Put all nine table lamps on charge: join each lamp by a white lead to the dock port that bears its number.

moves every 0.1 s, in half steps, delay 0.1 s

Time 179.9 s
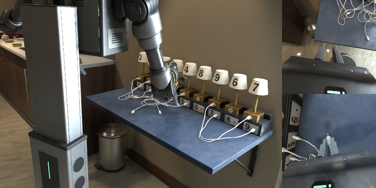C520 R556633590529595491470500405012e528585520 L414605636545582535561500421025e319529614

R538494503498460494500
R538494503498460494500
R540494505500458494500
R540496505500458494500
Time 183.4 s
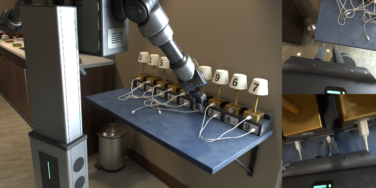C520 R592645600534590529565500424012e555572514 L413604636545582535561500421025e319529614

R521498516
R515498511504500496500
R515502511511502489500
R515504513518500479500 L502500502
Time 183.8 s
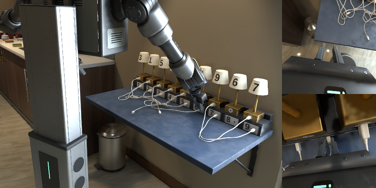C520 R593645601534589529565500424012e555571517 L413604636546582535561500421025e319529614

R513502513516500481500
R513502513511500489500
R515500513502500500500
R515498513497500508500
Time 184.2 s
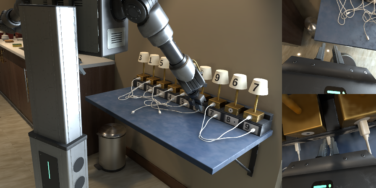C520 R593645601542584535565499424012e555573512 L413604636545582535561500421025e319528613

hold
R513498513500500502500
R515500511 L506502502
hold
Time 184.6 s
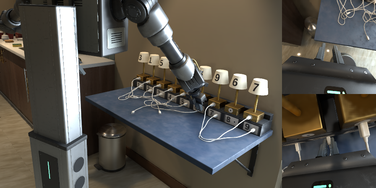C520 R593645601538587531565499424012e555572514 L413604636545582535561500421025e319528613

hold
R506500504
R496498498
hold
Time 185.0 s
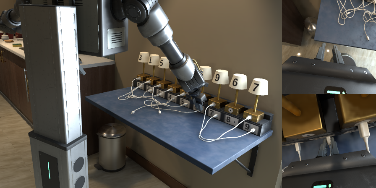C520 R593645601538587532565500424012e555573513 L413605636545582535561500421025e319529613

R494498498502500498500
hold
hold
hold
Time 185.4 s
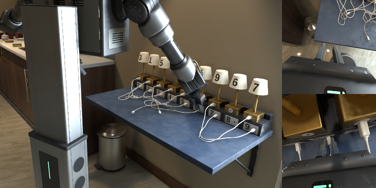C520 R593645601539586533564500423012e555573512 L414605636545582535561500421025e319529614

R496498498
R498498500500498500513
hold
hold
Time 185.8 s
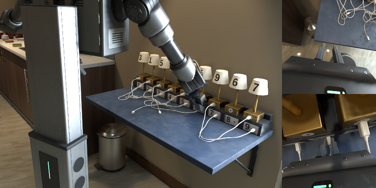C520 R593645601539586533565500424018e555573512 L414604636545582535561500421025e319528614

hold
R498498498
R491482489
R480460480e509504467
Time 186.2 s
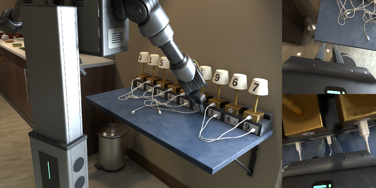C520 R592644601539586533565500424025e555573512 L414605636545582535561500421025e319529614

R463442467e506508448
R447436456
R436440447
R434442445
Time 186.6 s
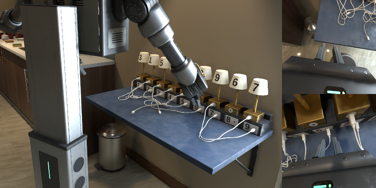C520 R584634594539586533565500424025e556575503 L413604636545582535561500421025e319528614

R436448447
R444454451
R464472469
R485490487
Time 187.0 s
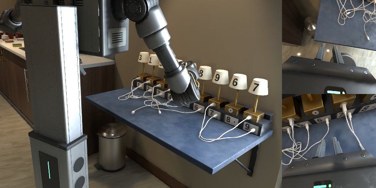C520 R572623584539586534565500424025e547582493 L413605636545582535561500421025e319528614

hold
hold
R502500500
hold
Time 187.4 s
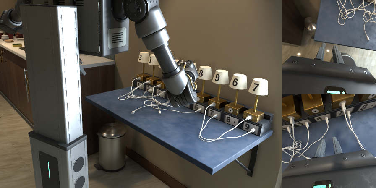C520 R572623583539586533565500424025e544583493 L414605636545582535561500421025e319528614

hold
B500500505
B500500519
R500500502 B500500539
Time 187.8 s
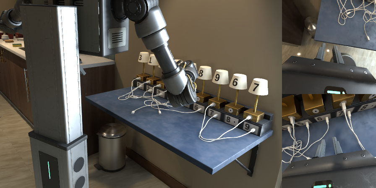C520 R571623584539586533566500425025e544583493 L412604636545582535562500421025e319528613

R498498504 L496500500 B500500554
R494498504 B500500559
B500500554
B500500543
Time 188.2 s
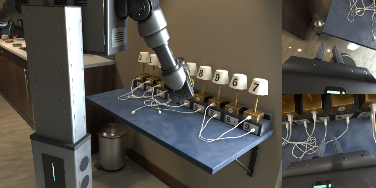C520 R557623604533586539576500435025e544583508 L392605631539582542573500432025e305528597

B500500522
R506502496
L506498500
R504500498
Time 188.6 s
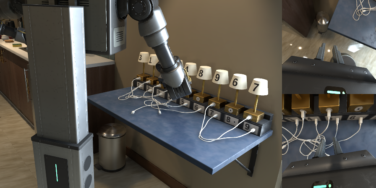C520 R552623611531586541580500440025e544583517 L386604629537582544577500436025e298528586

R500498500
hold
L498500500
L500500500
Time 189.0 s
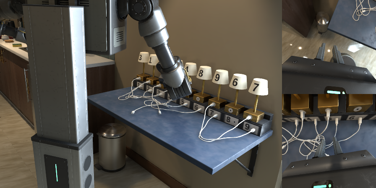C520 R552623611531586541580500440025e544584517 L386604629537582544577500436025e299528586

hold
hold
hold
R490502497498512502500
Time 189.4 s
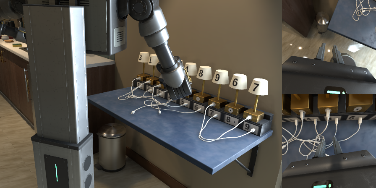C520 R552623611531586541580500440025e544584517 L386604629537582544577500436025e299528586

R480504494496526506500
R471508492493536507500
R469508491491540507500
R467508491493542507500
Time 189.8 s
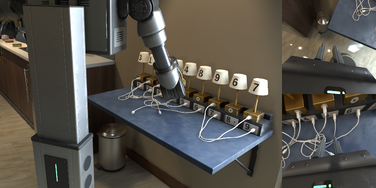C520 R548624610534588532568500427025e537586519 L386604629537582544577500436025e299528586

R469508491493542507500
R471508490493542507500
R471508490495540510500
R469508491495540510500
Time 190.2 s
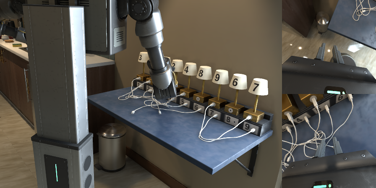C520 R542626608536592518544500410025e529588524 L386604629537582544577500436025e299528586

R469508491497542510500
R469506491497542510500
R469508489497542510500
R469508491497540510500
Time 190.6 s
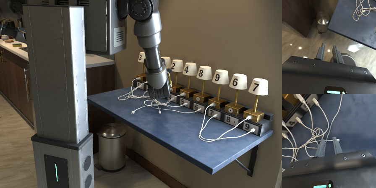C520 R535627606533594506518500402025e523589528 L386604629537582544577500436025e299528586

R469508491499540510500
R471508490501540510500
R469508489501542510500
R469508489501542510500
